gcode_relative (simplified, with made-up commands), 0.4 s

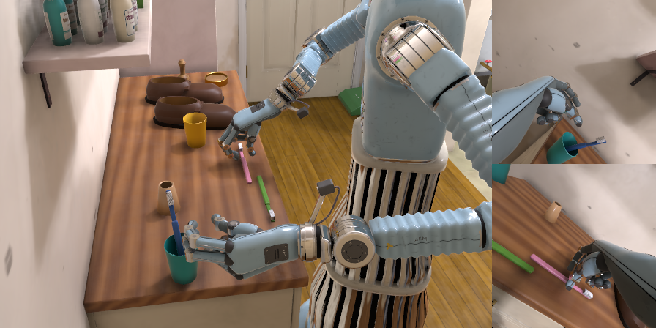R 391 -22 35, -6 -2 -100, 94 33 -7, 27, tips 16 67 126, 26 111 127, 6 111 127, -10 63 72, -21 60 63. L 359 465 191, 75 -65 -11, -66 -75 1, 28, tips 16 -67 126, 26 -111 127, 7 -111 128, -9 -63 71, -21 -60 62. Camera 171 1079 740, 16 -82 -55, -98 -19 0

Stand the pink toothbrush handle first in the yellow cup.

T1 G91 G1 X0.3 Y1.4 Z-13.2 A0.0 B0.0 C0.5 S27.2
T2 G91 G1 X-0.1 Y0.0 Z0.0 A0.0 B0.0 C0.0 S28.0
